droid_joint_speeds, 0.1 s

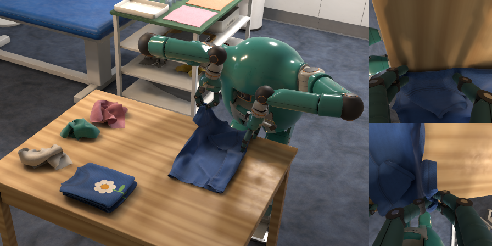R joints 142 61 -73 120 -62 103 2, 388 -109 913, 0 -16 -99, -1 -99 16, 0, tips 0 -5 142, 12 7 145, -12 7 145. L joints 128 71 -79 133 -76 72 90, 378 79 800, -3 -21 -98, 100 0 -3, 84, tips 0 51 146, 12 -50 147, -12 -49 147. Torso joints 276. Base. Camera 1997 579 1978, -75 -36 -55, -45 89 2

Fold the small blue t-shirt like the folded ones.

[-0.01, -0.02, 0.01, -0.03, 0.03, 0.01, -0.01, 1.00, 0.000, 0.000, 0.000, 0.000, 0.000, 0.000, 0.000, 0.000, 0.000, 0.00, -0.01, 0.00, 0.00, 0.00, 0.00, 0.00, 0.34, 0.000, 0.000, 0.000, 0.000, 0.000, 0.000, 0.000, 0.000, 0.000, 0.000, 0.000, 0.000, 0.00]
